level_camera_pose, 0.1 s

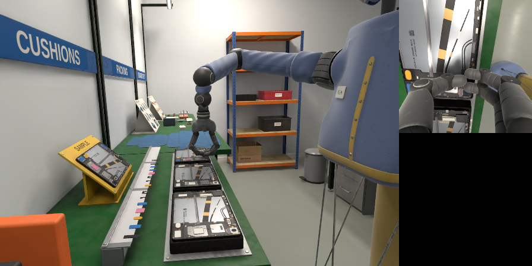R 14 321 1144, 0 100 0, 100 0 8, 0, tips 0 -9 158, 15 8 159, -15 7 159. Base. Camera 1163, -1 18 98, 100 3 0
R504580536500600500600500508000t500500500i500500500m500500500 B500500500

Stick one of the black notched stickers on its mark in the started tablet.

R504582536
